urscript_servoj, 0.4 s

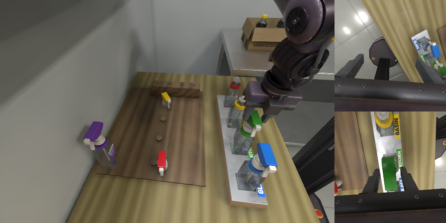R joints 98 72 -115 125 -83 -5 109, 314 -322 206, -15 -9 -98, -55 84 0, 42. L joints 146 -8 -135 98 -28 48 -159, 441 -51 385, 0 0 -100, 0 -100 0, 110. Torso joints 921. Base. Camera 723 -284 562, -52 -49 -70, -67 74 -2
servoj([1.7077, 1.2615, -2.0151, 2.1864, -1.4565, -0.0894, 1.9039]) # right
rq_move(157) # right
servoj([2.5479, -0.1381, -2.3482, 1.7177, -0.4973, 0.8365, -2.7769]) # left
rq_move(0) # left
set_torso([0.921])
set_base([0.000, 0.000, 0.0000])

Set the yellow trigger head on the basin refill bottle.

servoj([1.9698, 1.2462, -2.1955, 2.2227, -1.4668, 0.0121, 1.9232]) # right
servoj([2.5470, -0.1377, -2.3484, 1.7197, -0.4969, 0.8338, -2.7764]) # left
set_torso([0.922])
